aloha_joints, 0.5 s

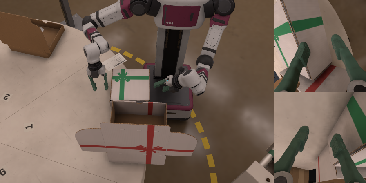R joints 4 66 123 67 -83 31, 425 -394 81, 37 14 -92, -4 99 14, 44. L joints 44 -9 75 -138 113 -147, 418 -84 94, -23 -60 -76, -3 79 -61, 44. Torso joints 641. Camera 1183 -148 1272, -53 -4 -85, -6 100 -1
[0.766, -0.151, 1.318, -2.406, 1.972, -2.562, 0.44, 0.062, 1.155, 2.144, 1.171, -1.441, 0.540, 0.44, 0.641]

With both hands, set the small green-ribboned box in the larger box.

[0.775, -0.148, 1.319, -2.400, 1.977, -2.553, 0.44, 0.078, 1.276, 2.165, 1.276, -1.397, 0.587, 0.44, 0.613]
